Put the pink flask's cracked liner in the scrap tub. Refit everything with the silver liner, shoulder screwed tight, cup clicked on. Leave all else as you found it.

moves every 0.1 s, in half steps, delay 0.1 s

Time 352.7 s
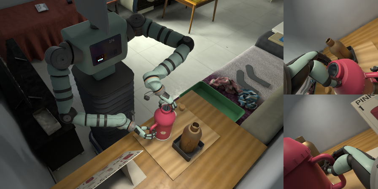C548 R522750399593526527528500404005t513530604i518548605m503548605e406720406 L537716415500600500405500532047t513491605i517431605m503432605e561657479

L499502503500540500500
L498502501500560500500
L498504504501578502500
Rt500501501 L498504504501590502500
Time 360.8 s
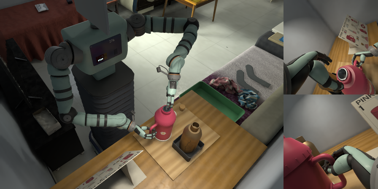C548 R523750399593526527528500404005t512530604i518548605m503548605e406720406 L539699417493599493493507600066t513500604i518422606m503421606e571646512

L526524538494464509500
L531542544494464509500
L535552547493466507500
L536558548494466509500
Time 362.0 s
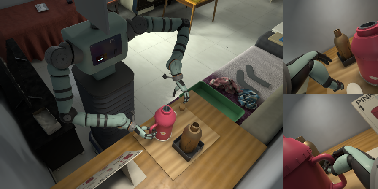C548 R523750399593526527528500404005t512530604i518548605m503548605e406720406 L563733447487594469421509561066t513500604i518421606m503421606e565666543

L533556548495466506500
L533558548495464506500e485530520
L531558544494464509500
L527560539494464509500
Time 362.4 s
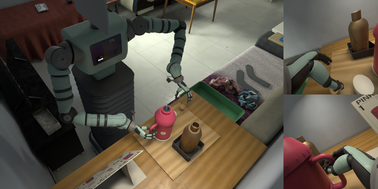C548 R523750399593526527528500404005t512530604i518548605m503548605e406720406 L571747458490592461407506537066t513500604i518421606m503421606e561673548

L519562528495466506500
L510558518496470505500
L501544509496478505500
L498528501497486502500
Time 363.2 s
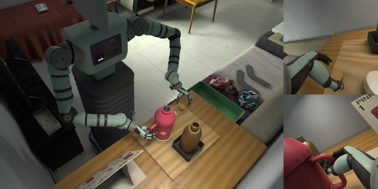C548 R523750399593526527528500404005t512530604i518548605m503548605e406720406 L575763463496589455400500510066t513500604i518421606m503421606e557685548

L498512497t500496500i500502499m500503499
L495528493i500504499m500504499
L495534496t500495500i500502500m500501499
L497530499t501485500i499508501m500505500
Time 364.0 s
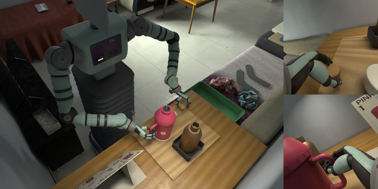C548 R523750399593526527528500404005t512530604i518548605m503548605e406720406 L575771462496589455400500510055t513494605i518426605m503426605e555691545

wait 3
L497496499
hold
hold
L497496499t500497500i500502500m500503501
Lt500495500i500504500m500505501
Lt500495500m500505500
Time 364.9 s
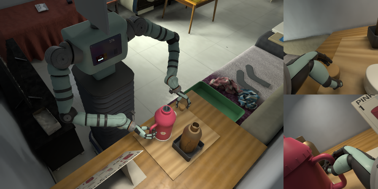C548 R523750399593526527528500404005t512530604i518548605m503548605e406720406 L575771462496589455400500510053t513493605i518427606m503428606e555691545

Lt500495500i500504500m500505500
Lt500496500i500504500m500505500
Lt500496500i500504500m500505500
Lt500496500i500505500m500505500
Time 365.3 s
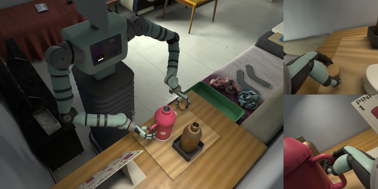C548 R523750399593526527528500404005t512530604i518548605m503548605e406720406 L575771462496589455400500510042t513488605i518432606m503434605e555691545

Lt500496500i500505500m500505500
Lt500496500i500505500m500505500
Lt500501500i500506500m500501500
Li500506500
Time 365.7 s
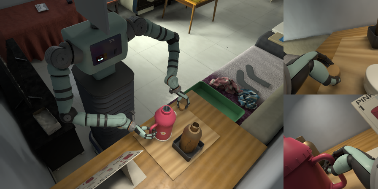C548 R523750399593526527528500404005t512530604i518548605m503548605e406720406 L575771462496589455400500510036t513486605i518438606m503438606e555691545

Li500504500
Lt500492499i500503499m500503499
Lt501486498i500504499m500504499
L497494499t500490499i500503499m500503499
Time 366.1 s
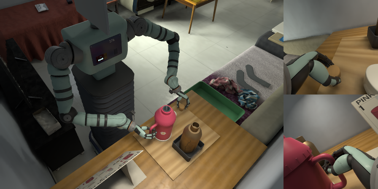C548 R523750399593526527528500404005t512530604i518548605m503548605e406720406 L575771462496589455400500510034t513485604i518440606m503439605e555691545

L497480499500502500500i500504499m500503499
L498460501500504500500t500490499i500506499m500504499
L497434499500508500500e521450512
L495412496502512499500t501488498i500507499m500506499e526432513
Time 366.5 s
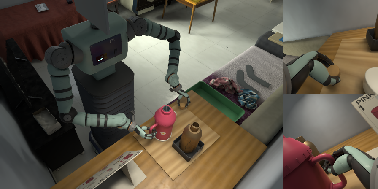C548 R523750399593526527528500404005t512530604i518548605m503548605e406720406 L575763462494589455401500513033t513485605i518440605m503439605e557685547

L492400491502514499500t501487498i499508498e525426512
L487396485501514502500t501485497i499509498e522426507
L481396476501514502500t501484496i499510497m501507498e518432502
L474400469500516500500e515440494
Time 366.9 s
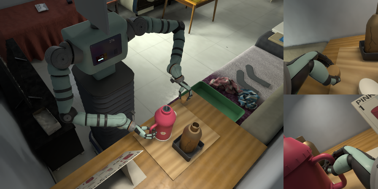C548 R523750399593526527528500404005t512530604i518548605m503548605e406720406 L572741459490590457403500523032t513485605i517441605m503439606e562669549

L465406461500516500500t501484497
L460410452500516500500i500509498
L455416446502516499500
L452424441503516501500
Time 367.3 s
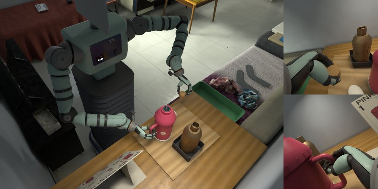C548 R523750399593526527528500404005t512530604i518548605m503548605e406720406 L564722448485590459406501535032t513485604i518441605m504439605e565661544

L448430436501514502500t501485497i499508498m500506498
L445436431500514500500t501484497i499509498
L442438431500514500500e517500423
L442438431500514500500
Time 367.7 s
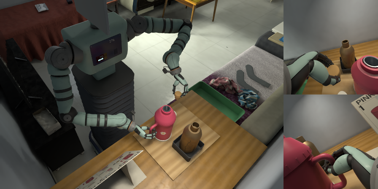C548 R523750399593526527528500404005t512530604i518548605m503548605e406720406 L552708434481590462410500544032t513485605i518441605m503439605e569662529

L443440432500514500500
L444444434500514500500
L448470439500516500500
L455500449500518500500
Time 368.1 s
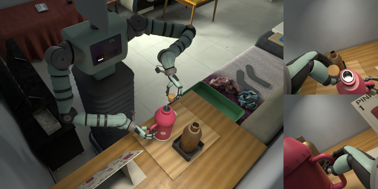C548 R523750399593526527528500404005t512530604i518548605m503548605e406720406 L540698419477591465416499554032t513485605i518441605m503439605e570661511

L472520471500514500500
L490528492
L498518501499502498500t501486497i500508498
Lt501489498i500506499m500505499
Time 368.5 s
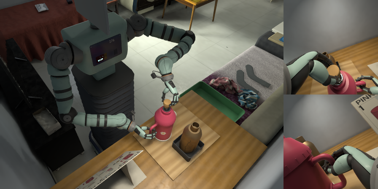C548 R523750399593526527528500404005t512530604i518548605m503548605e406720406 L537703415475591467420500560032t513485604i518441605m503439605e569666507

hold
hold
L499508496
L501520494
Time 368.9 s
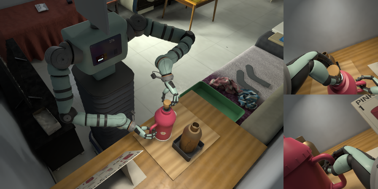C548 R523750399593526527528500404005t512530604i518548605m503548605e406720406 L537704414475591466420500560033t513485604i518440605m503439606e569667507

L501526497498500501500
L500528500
L498522501
L497514502
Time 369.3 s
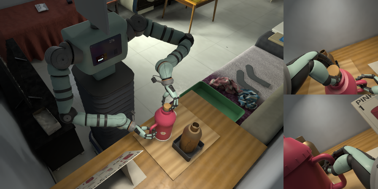C548 R523750399593526527528500404005t512530604i518548605m503548605e406720406 L538710414474590466420500560033t513485604i518440605m503439606e568671507

hold
hold
hold
Lt500494499i500503499m500503499
L498494501t501500500i500501500m500501500
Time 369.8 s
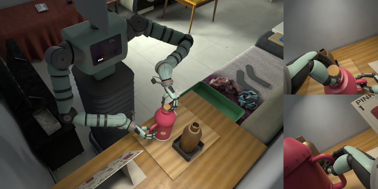C548 R523750399593526527528500404005t512530604i518548605m503548605e406720406 L538711414474590466420500560033t513485604i518440605m503439606e568671507

Lt500501500i500499500m500499500
L497494499t500501500i500498500m500498500
L497494499t500501500i500497500m500497500
L498492501t500502500i500497500m500497500
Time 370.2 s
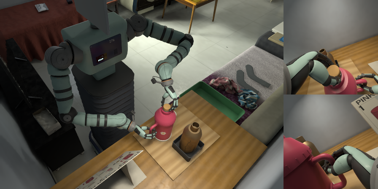C548 R523750399593526527528500404005t512530604i518548605m503548605e406720406 L538710414474590466420500560037t514487605i518438605m503437606e568671507

L497478502500498500500t500508500i500491500m500491500
L499466506500496500500t499512500i500486500m500487500
L510482525500494500500t499516500i500483500m501484500
L522506546500490500500t500514500i500485500m501485500
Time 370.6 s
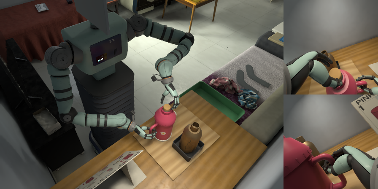C548 R523750399593526527528500404006t512530604i518548605m503548605e406720406 L539706416475590465418500557063t513499605i518424606m503424606e569668509

L529536560500490500500e503502564
L535562568498490501500e497510577
L536572570498490501500m500499499
L533576565500490500500
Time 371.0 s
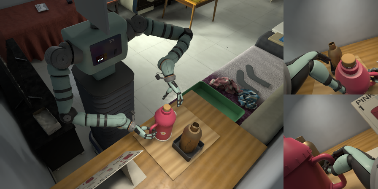C548 R523750399593526527528500404005t512530604i518548605m503548605e406720406 L547719430477590462414500551080t513507604i518415605m504414606e568670525

L530582557500490500500
L524588549500488500500
L518594541499488498500
L513596533497490499500e476548522
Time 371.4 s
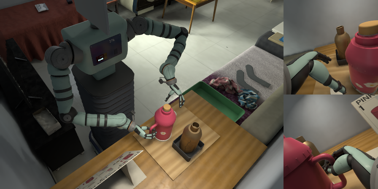C548 R523750399593526527528500404005t512530604i518548605m503548605e406720406 L553739441481590460410500544080t513508604i518415606m504415605e564679536

L508594522498490501500e477550506
L504586512500490500500e476554497
L499566506500492500500e478546496
L497542502e484530494
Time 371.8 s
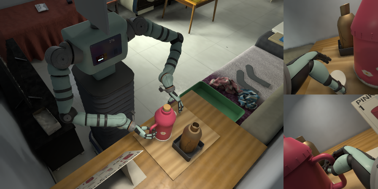C548 R523750399593526527528500404005t512530604i518548605m503548605e406720406 L554758444482589458407499538080t513508604i518415606m504415605e559689537

L497518499499498498500e492514496
L497502499
hold
hold
L498508501
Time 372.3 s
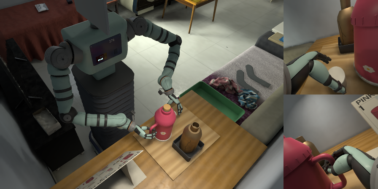C548 R523750399593526527528500404005t512530604i518548605m503548605e406720406 L554761444483589458407500537080t513508604i518415606m504415605e558691536

L498522501
L497534499
L497542499
L498536501
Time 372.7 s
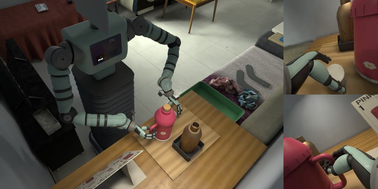C548 R523750399593526527528500404005t512530604i518548605m503548605e406720406 L554767444483589458407500537080t513508604i518415606m504415605e555696535

L498524501
hold
L498500501
hold
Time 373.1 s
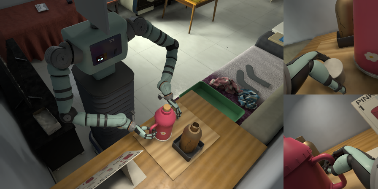C548 R523750399593526527528500404005t512530604i518548605m503548605e406720406 L554772444483589458407500537080t513508604i518415606m504415605e554698535

hold
Lt499496500m500503500
Lt499493500i500503500m500506500
hold
Lt500495500i500503499m500506500
Lt500494500i500503499m500505500
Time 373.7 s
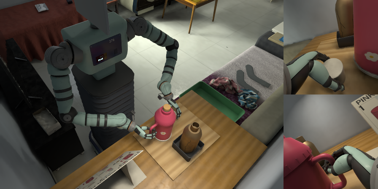C548 R523750399593526527528500404005t512530604i518548605m503548605e406720406 L554772444483589458407500537069t512501604i518418606m504420605e554698535

Lt500494500i500504500m500505500
Lt500494500i500506500m500505500
Lt500499500i500506500m500501500
Li500505500
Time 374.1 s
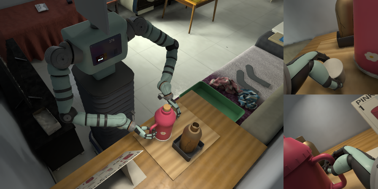C548 R523750399593526527528500404005t512530604i518548605m503548605e406720406 L554772444483589458407500537060t513496604i518424605m504424605e554698535

Lt500492500m500502500
Lt501477498i499511500m500507499
Lt502465494i499520499m500511499
L498494501t503463492i499524497m500513498
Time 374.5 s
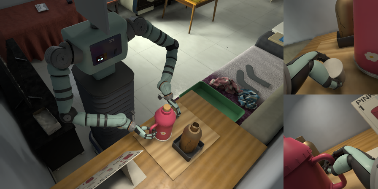C548 R523750399593526527528500404005t512530604i518548605m503548605e406720406 L554772444483589458407500537056t512493604i518425605m503425605e554698535

L498480501t503463491i499526497m500515498e510486500
L497460499502502499500m500515498e517476503
L497436499502504499500e523462508
L498412501500506500500e528448512
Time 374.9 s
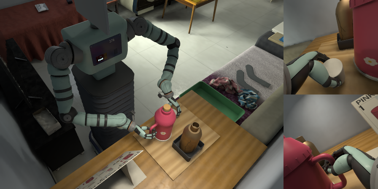C548 R523750399593526527528500404005t512530604i518548605m503548605e406720406 L554764444483589459408500538054t512492605i517427605m503426605e557692536

L498400501500506500500e531438513
L497394499500506500500e528434509
L497392499500508500500e526430509
L499392498500508500500e523426508
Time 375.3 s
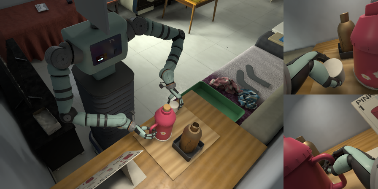C548 R523750399593526527528500404005t512530604i518548605m503548605e406720406 L554741444481589459409500542053t512492605i517427605m503426605e563678539

L498392497500508500500e519426506
L496390498500508500500e515424507
L494392495500508500500e511426502
L491394487501508502500
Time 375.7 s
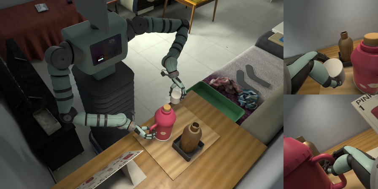C548 R523750399593526527528500404005t512530604i518548605m503548605e406720406 L554718444479589460412501547053t512492605i517427605m503426605e567661540

L483396475501508502500
L477402463500508500500
L466424443500510500500
L456448426502510499500
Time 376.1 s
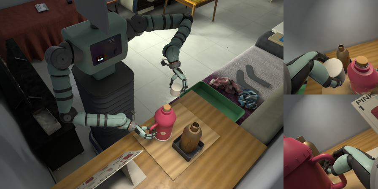C548 R523750400593526527528500404005t512530604i518548605m503548605e406720406 L549698435476590462415500553053t513492605i517427605m503426605e569653532

L451472415500508500500
L448494414500506500500
L457520430499506498500
L469540451499506498500
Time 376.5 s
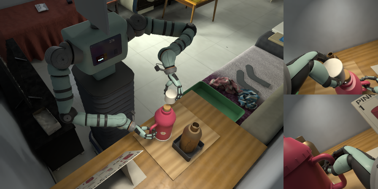C548 R523750399593526527528500404006t512530604i518548605m503548605e406720406 L539698417475590465418500558053t513492605i517427605m503426605e570660510

L482540478498504501500
L493534497498502501500
L499518503e498508501
L499504503t502463490i500525496m501514498
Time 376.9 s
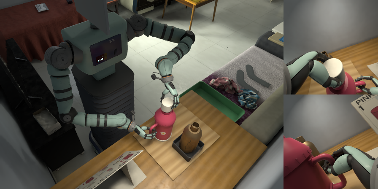C548 R523750399593526527528500404006t512530604i518548605m503548605e405720406 L537705414474590465420500559054t513493605i517426605m503426605e569665507

hold
hold
L495502496507502493500
L493506493514502488500
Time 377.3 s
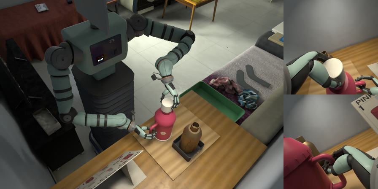C548 R523750399593526527528500404006t512530604i518548605m503548605e406720406 L537706414475591467420500560055t512494604i518426605m503426605e569665506

L494506495510500490500
L496506498505498494500
L497502502
L500500507498500501500
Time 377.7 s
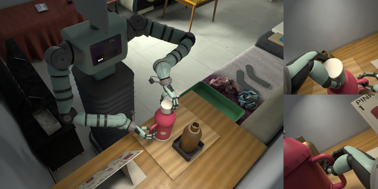C548 R523750399593526527528500404006t512530604i518548605m503548605e406720406 L537708413480594472420501560056t512494604i518426605m503426605e568665502

L504502509492500506500
L504502509485500510500
L502504506487500509500
L499506503492500506500
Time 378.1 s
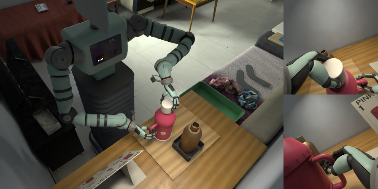C548 R523750399593526527528500404006t512530604i518548605m503548605e405720406 L538709415475590465420501560056t511494604i518426605m503426605e569668508

hold
L497498499498500501500
hold
hold
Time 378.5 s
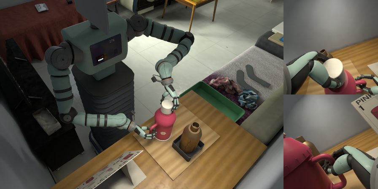C548 R523750399593526527528500404006t512530604i518548605m503548605e406720406 L537709414473589463420501560056t511494604i518426605m503426605e569669509

L498498501
L498502501
L498506501
L498508501t505461491
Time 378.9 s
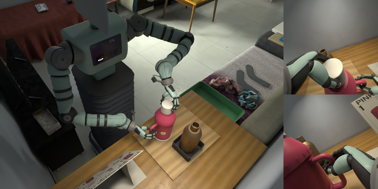C548 R523750399593526527528500404006t512530604i518548605m503548605e406720406 L538710414473589463420501560056t511494604i518426605m503426605e569669509

L497508502
L496508501
L497508499
L498510501
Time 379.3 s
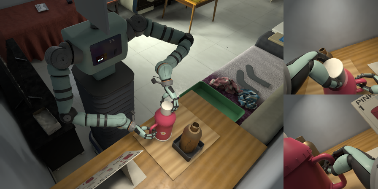C548 R523750399593526527528500404006t512530604i518548605m503548605e406720406 L538712414473589463420501560056t513495604i518426605m503426605e568671509

L498514501
L497516499
L497520499
L497524499
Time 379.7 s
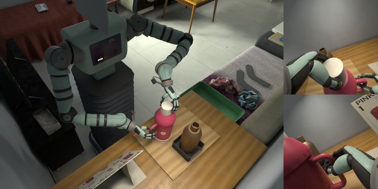C548 R522750400593526527528500404006t512530604i518548605m503548605e406720406 L538713415473589462420502560056t515495604i519426605m504426605e568671510

L496524498
L496524498
hold
hold
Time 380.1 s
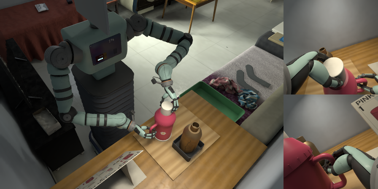C548 R522750400593526527528500404006t512530604i518548605m503548605e406720406 L538713415474588462420502560056t516495604i519426605m504427605e568672510

L496516498
L496506498
L495498496
L494492499
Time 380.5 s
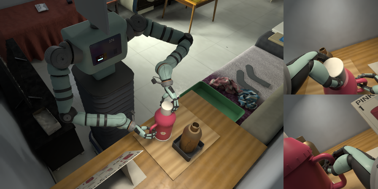C548 R523750399593526527528500404006t512530604i518548605m503548605e406720406 L538713415473589462420501560056t515495604i518426605m503427605e568671509

L494490499
L496488501
hold
hold
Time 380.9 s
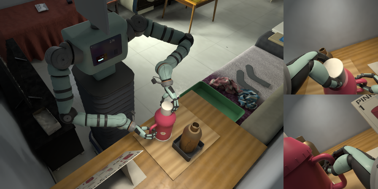C548 R523750399593526527528500404006t512530604i518548605m503548605e405720406 L538712414473589463420501559056t513494604i518426605m503426605e568671509

hold
Lt504461491i499525497
Rt501498500i500502500m500502500 Lt504465493i499522497m500512498
Rt501492500i500508500m500508500 L498494501t502484499i500510500m500506500
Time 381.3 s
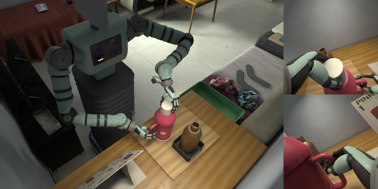C548 R523750399593526527528500404006t513530604i518549605m503549605e405720406 L537712414473589463420501559056t513494604i517426605m503426605e568671509

Rt500486500i500513500m500513500 L498496501t500501500i501500500m501500500
Rt500483500i500516500m500515500 Li500499500m501499500
Rt500483500i499517500m500517500 L497496502t500501500i500498500m500498500
Rt500482500i499518500m500518500 Lt500501500i500498500m500498500
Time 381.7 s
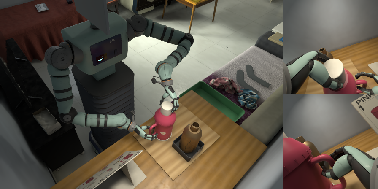C548 R523750399593526527528500404041t513513605i518566605m503566605e405720406 L538712415473589463420501560061t513498604i518424605m503424605e568671509

Rt500485500i500514500m500515500 Lt500503500i500496500m500496500
Lt500509500i500491500m500490500
L497496499t500511499i500491500m500487500
R489494498 L498482501t500510498i500493499
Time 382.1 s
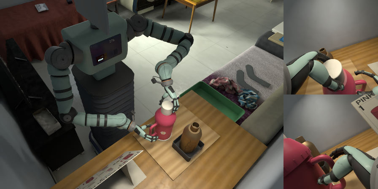C548 R523750399593526527528500404069t513498605i518580605m503580605e406720406 L537712414473589463420501560079t513506604i518415605m503414606e568671509

R477490494 L497464502i500496499m501496500
R458486492 L499440506
R440482491 L504416509t500501500e512440506
R424478492 L510404518e511426516
